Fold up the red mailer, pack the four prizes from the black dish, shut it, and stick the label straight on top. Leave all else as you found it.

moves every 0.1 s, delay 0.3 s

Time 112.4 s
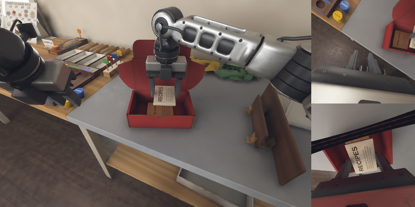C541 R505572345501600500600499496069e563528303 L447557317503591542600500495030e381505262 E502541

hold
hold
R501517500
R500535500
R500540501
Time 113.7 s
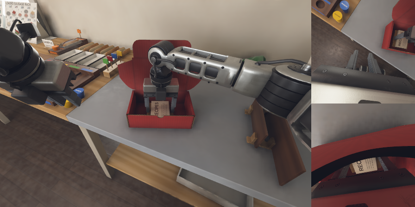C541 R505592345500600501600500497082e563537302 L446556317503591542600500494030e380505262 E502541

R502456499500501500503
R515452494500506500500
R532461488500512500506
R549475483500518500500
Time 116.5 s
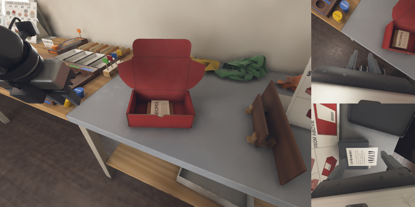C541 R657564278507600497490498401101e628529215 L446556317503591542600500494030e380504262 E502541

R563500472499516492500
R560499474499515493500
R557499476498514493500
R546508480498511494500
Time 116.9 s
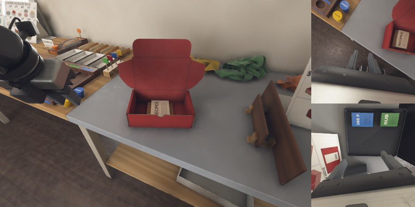C541 R684564265516598493467498406101e629528217 L446556317503591542600500494030e380504262 E502541

R533520486499508495500
R519528493499504496500
R508532500
R502524502500500499500
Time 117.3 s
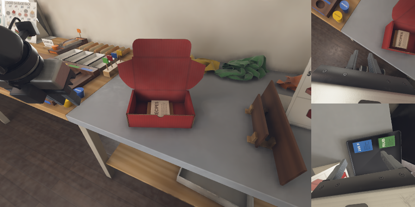C541 R703568255521597488451500413101e629529228 L446556317503591542600500494030e380504262 E502541

R500510501
hold
R499500501500500500500
hold
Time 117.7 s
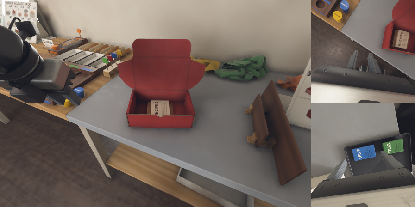C541 R705577255523596487450500413101e629530228 L446556317503591542600500494030e380504262 E502541

hold
R502509500
R503518499
R503523499
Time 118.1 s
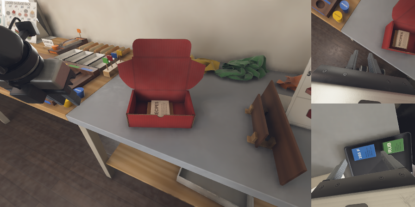C541 R705577255523596487450500413101e629529227 L446556317503591542600500494030e380504262 E502541

R502522498
R501518499
R501514499
R500511500
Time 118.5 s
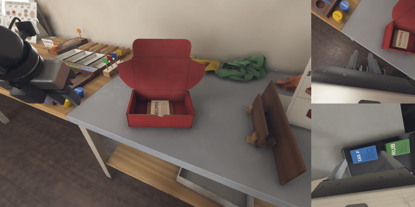C541 R706586254523596487450500413101e629531229 L446556317503591542600500494030e380504262 E502541

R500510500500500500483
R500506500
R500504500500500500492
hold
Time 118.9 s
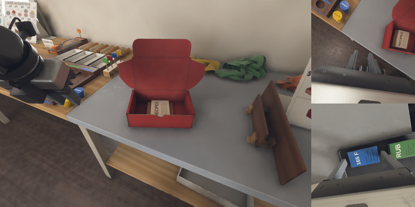C541 R706591254523596487450500413089e630531229 L446556317503591542600500494030e380504262 E502541

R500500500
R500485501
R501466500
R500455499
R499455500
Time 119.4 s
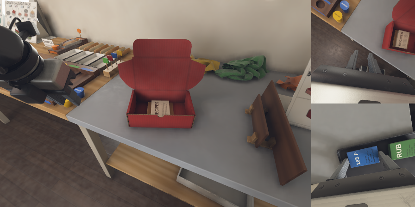C541 R706590254523596487450500413089e629531229 L446556317503591542600500494030e380504262 E502541

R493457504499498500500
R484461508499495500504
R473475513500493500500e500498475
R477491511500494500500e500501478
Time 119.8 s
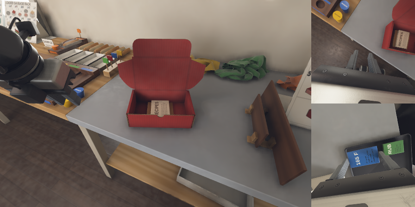C541 R706572254523597487450500413083e629529229 L446556317503591542600500495030e380504262 E502541

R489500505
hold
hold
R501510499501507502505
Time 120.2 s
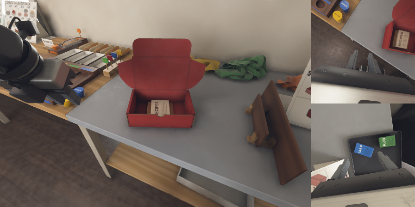C541 R697563259524596489458500409084e629528222 L446555317503591542600500494030e380504262 E502541

R501520499503514503510
R502526499504518504500
R501525499504518505505
R501525499504517505500
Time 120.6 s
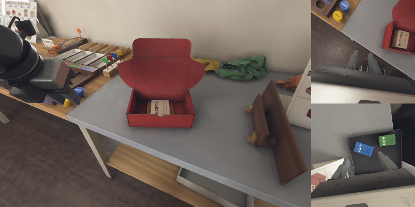C541 R698566259522597488452500412094e629529223 L446555317503591542600500494030e380504262 E502541

R501525499503517504504
R502524499503516504500
R502523500503514504500
R501518500502509502500
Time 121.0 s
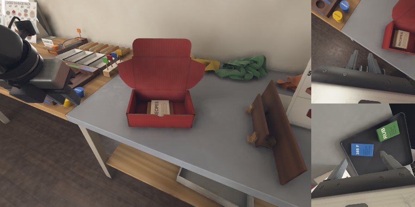C541 R698577258512599490431501428103e629530228 L446555317503591542600500494030e380504262 E502541

R500513500
R500510499
R500510500500500500500
R500511501
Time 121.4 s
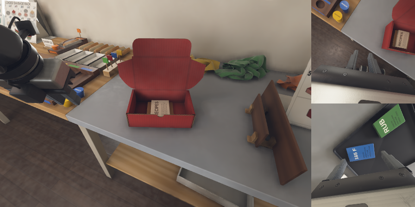C541 R698586258506599491419500441103e629531233 L446555317503591542600500494030e380504262 E502541

R500510500
R500506500
R500504500500500501484
hold
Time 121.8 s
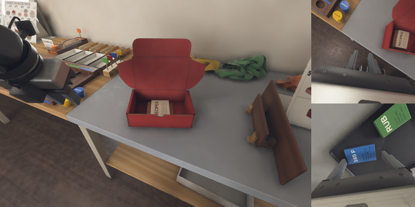C541 R699591258507599491419500441103e629532233 L446555317503591542600500494030e380504262 E502541

hold
R500500499500500500496
hold
hold
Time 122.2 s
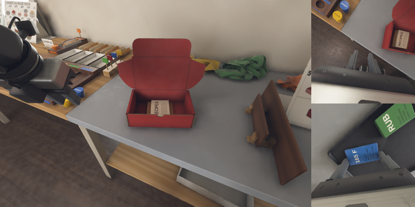C541 R699592258506599492419500441089e629533234 L446556317503591542600500494030e380504262 E502541

R500492500
R499483500
R496470499
R493461498
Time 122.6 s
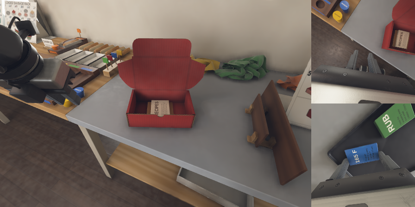C541 R699591258506599492419500441089e629532234 L446555317503591542600500494030e380504262 E502541

R491457498
R489458500500499500500
R478464506500495500500
R464472514499490500500
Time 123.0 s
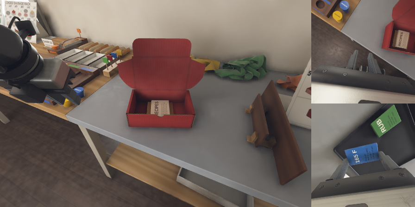C541 R697578258506599492419500441089e629529228 L446555317503591542600500494030e380504262 E502541

R451484521499485500500e498501471
R443495527500481501500e498503476
R439501530500480501500
R438501531500479501500
